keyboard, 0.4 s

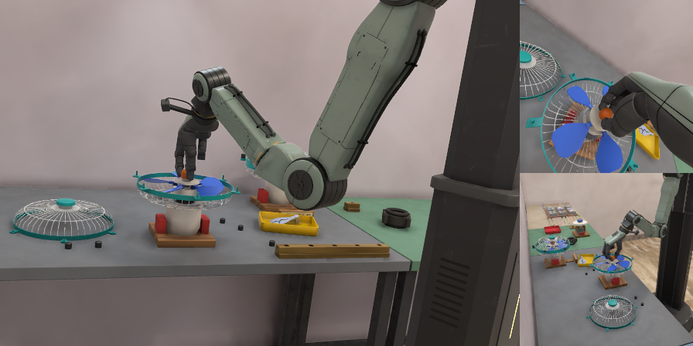R -150 291 1364, 0 100 0, -26 0 97, 14, tips 11 41 147, 32 71 148, 6 76 149, -13 52 68. Base. Camera 466, 2 20 98, 99 -12 0

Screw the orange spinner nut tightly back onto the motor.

> e18 x14 thumb 4 0 -1 middle 0 -1 -1
